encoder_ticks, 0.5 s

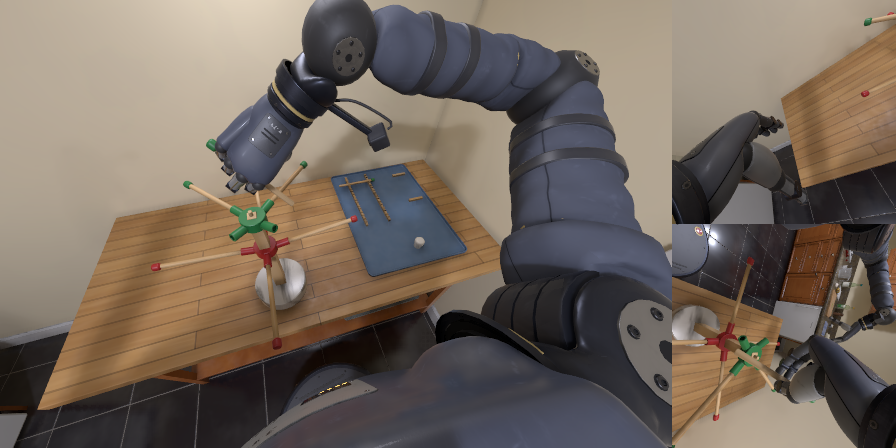R joints 106 45 -79 123 105 -58 -65, 438 -31 431, 69 25 -69, -56 78 -28, 5, tips 13 36 125, 21 56 125, 4 56 124, -10 40 66, -22 39 60. L joints 75 106 -50 127 93 -74 26, 380 420 394, 0 0 -100, -100 0 0, 96, tips 15 12 123, 21 -106 124, 4 -106 125, -13 -107 122, -28 -104 102. Torso joints 761. Base. Camera 119 -32 666, 56 -26 -78, -42 -91 0
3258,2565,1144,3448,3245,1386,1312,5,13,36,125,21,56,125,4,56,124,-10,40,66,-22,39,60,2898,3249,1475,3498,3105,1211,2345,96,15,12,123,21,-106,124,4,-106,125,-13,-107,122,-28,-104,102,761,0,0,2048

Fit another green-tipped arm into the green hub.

3268,2397,1147,3402,3281,1313,1187,0,13,47,121,21,53,124,4,53,123,-10,40,66,-21,39,59,2898,3250,1474,3498,3105,1214,2344,96,15,12,123,21,-106,124,4,-106,125,-13,-107,122,-28,-104,102,761,0,0,2048
